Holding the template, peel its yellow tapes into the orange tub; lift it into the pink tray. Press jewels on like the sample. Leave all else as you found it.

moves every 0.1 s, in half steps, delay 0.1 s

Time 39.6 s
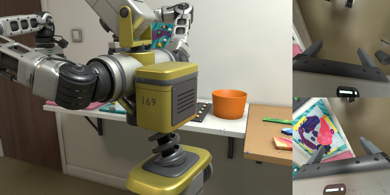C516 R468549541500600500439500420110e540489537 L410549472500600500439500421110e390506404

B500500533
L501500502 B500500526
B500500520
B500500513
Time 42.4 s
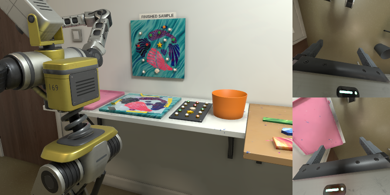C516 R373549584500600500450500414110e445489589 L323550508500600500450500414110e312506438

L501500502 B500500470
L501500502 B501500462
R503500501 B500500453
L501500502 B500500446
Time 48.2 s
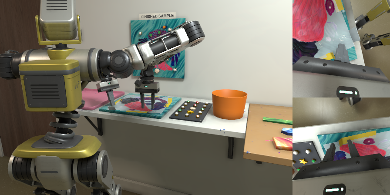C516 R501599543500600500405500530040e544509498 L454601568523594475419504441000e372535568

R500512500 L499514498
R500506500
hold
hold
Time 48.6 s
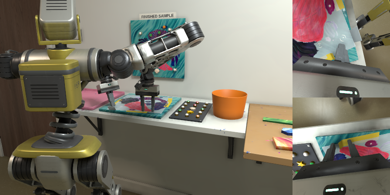C516 R500602543500600500405500530040e544510499 L454603568524594475419505441000e372536568

hold
R501500502500500500460
hold
R500500500
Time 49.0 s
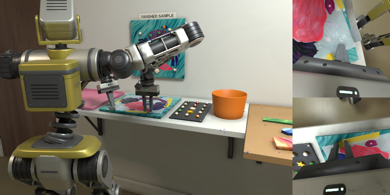C516 R501602543500600500405500530004e544510499 L454603568524594475419505441000e372536568

hold
R494490502
R488472503
R483458505
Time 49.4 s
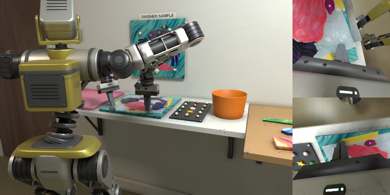C516 R500600543500600500405500530001e544509499 L454603568523594475419504441000e372536568

R479452507
R480450509
R479448507
R481448506
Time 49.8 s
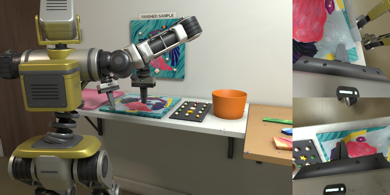C516 R496590544500600500405500530001e542504499 L454603568524594475419505441000e372536568

R481450506
R490444507
R505430507498502501500
R529426507497506499500
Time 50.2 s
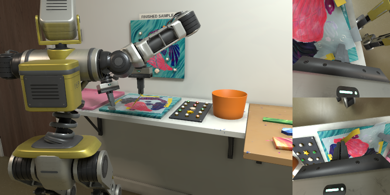C516 R492578545500600500405500530001e540499498 L454603568524594475419505441000e372536568

R561438511497510497500
R586454513494514496500
R599466514494516496500
R606474514493516494500
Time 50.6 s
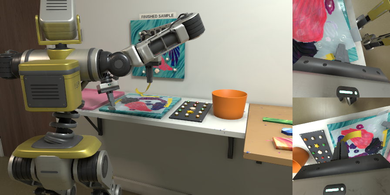C516 R506566548501600497407502537001e542502489 L454603568524594475419505441000e372536568

R609478510493518494500
R611480505493518494500
R612482502494520492500
R613486500494520492500
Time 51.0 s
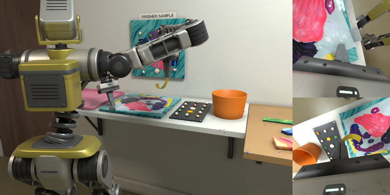C516 R531560549504600492414508550001e546509484 L454603568524594475419505441000e372536568

R611488496494520492500
R612490492494520492500
R613490489493520490500
R613492485493520490500
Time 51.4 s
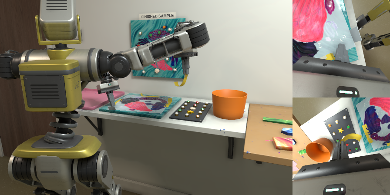C516 R554557548507599487422514561001e546509483 L454603568524594475419505441000e372536568

R613494480493520490500
R612498478493520490500
R612498476495520487500
R612500472495520487500
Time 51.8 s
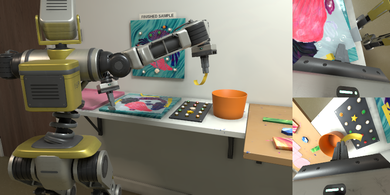C516 R574556544510598483431519570001e545509485 L454603568524594475419505441000e372536568

R610502468495520487500
R600504470495520489500
R585502475495516489500
R559504481496510491500
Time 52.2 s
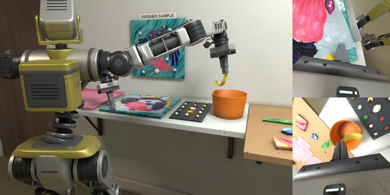C516 R596556538513597478444526578001e545508491 L454603568524594475419505441000e372536568

R529510492
hold
R503506501
hold
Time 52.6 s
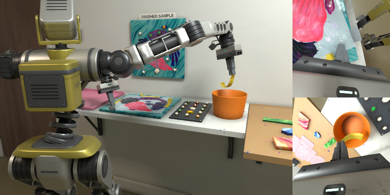C516 R601557536516596477446528580001e545508495 L454603568524594475419505441000e372536568

hold
hold
hold
hold
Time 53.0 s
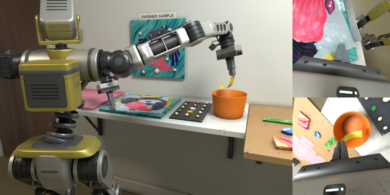C516 R601558536516596476447528580001e545509495 L454603568524594475419505441000e372536568

R501500502
hold
hold
hold
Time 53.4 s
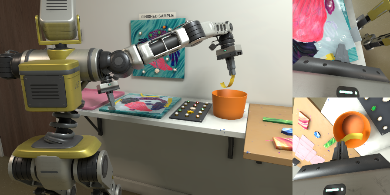C516 R601558536516596476447528580001e545509495 L454603568524594475419505441000e372536568

hold
R496526502
R491552504
R491578504
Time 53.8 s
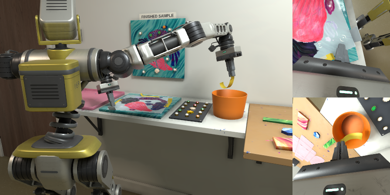C516 R601561536516596477447528580001e545509494 L454603568524594475419505441000e372536568

R490590507
R486592513
R481582521
R478566525
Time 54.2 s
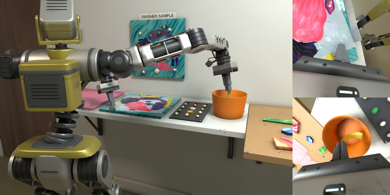C516 R598579538516596476447529580001e547515493 L454603568524594475419504441000e372536568

R481554521
R493542505
R506534484
R518532466
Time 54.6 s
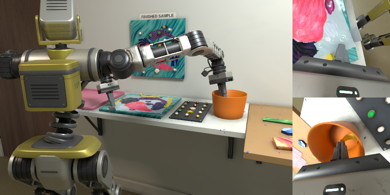C516 R595590540516596476447529580001e547518496 L454603568524594475419505441000e372536568

R523534462
R519538468
R513542479
R508544488
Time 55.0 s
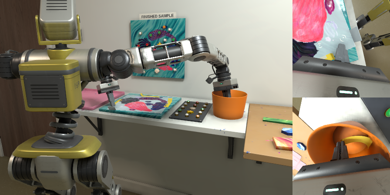C516 R599597533516596477447528580001e549523491 L454603568524594475419505441000e372536568

R506544493
R503536497
R502526499
R500514500
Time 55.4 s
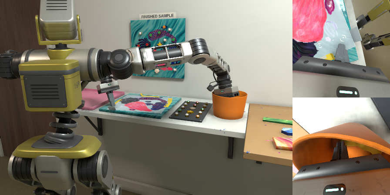C516 R600606532516596476447529580001e549525493 L454603568524594475419505441000e372536568

hold
hold
R500508500501502502523
hold
hold
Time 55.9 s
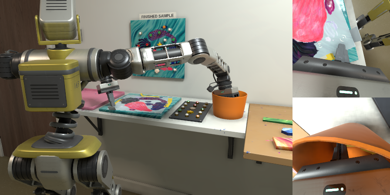C516 R600606532516596477447528580003e549525494 L454603568524594475419505441000e372536568

hold
R500512496498500501500
R507510486
R508494483
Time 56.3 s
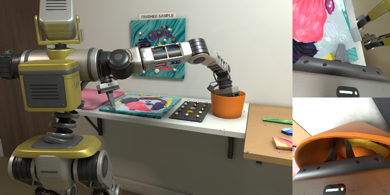C516 R601605532516596477447528580024e549526493 L454603568524594475419505441000e372536568

R506468484e504508468
R503430501501500502500e500498470
R501402513506500504500e498482481
R502390521509500507500
